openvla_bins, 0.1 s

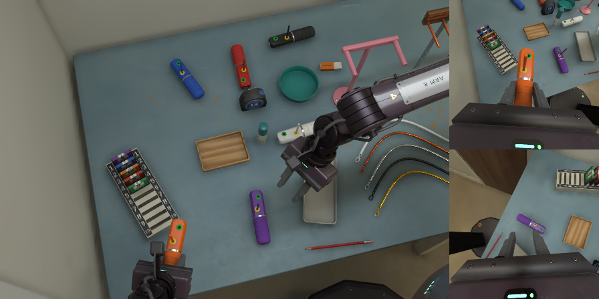R 146 90 1180, -34 62 70, -67 -69 28, 36. L -113 235 1130, 10 -22 97, 99 14 -7, 34. Base. Camera 1326, 0 -37 -93

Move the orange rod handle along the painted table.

114 128 125 128 128 128 83 138 119 138 128 138 153 1 128 128 128
